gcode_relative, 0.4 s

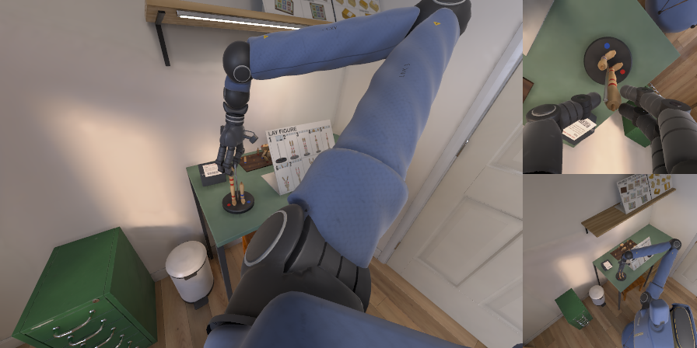R 370 -609 182, 17 -1 -99, 8 100 1, 27, tips 0 -25 175, 15 24 177, -15 25 178. Base. Head -72 32. Camera 79 -93 518, 26 -80 -53, -95 -31 0

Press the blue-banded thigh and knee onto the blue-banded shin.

G91 G1 X5.5 Y-19.9 Z45.7 A0.0 B0.0 C0.5 S32.4
M100 (thumb) 0.0 1.3 0.0
M100 (middle) 0.0 -0.9 0.0
